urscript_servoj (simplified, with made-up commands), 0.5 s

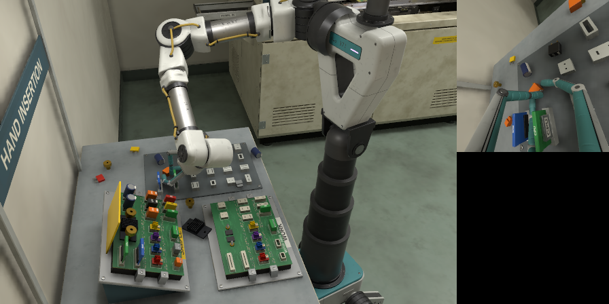R joints 84 27 -118 103 -127 107 150, 472 -268 21, 26 -73 -63, -27 58 -77, 35, tips 0 19 187, 23 13 200, -23 12 200. Torso joints 428. Base. Camera 758 748 892, -35 -71 -61, -89 45 -1
servoj([1.4661, 0.4705, -2.0604, 1.7898, -2.2176, 1.8694, 2.6203])
rq_move(203)
set_thumb([0.000, 0.019, 0.187])
set_index([0.023, 0.013, 0.200])
set_middle([-0.023, 0.012, 0.200])
set_torso([0.428])
set_base([0.000, 0.000, 0.0000])

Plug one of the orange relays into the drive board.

servoj([1.4976, 0.4682, -2.0333, 1.8301, -2.1812, 1.9141, 2.6240])
set_index([0.024, 0.014, 0.200])
set_middle([-0.022, 0.014, 0.200])
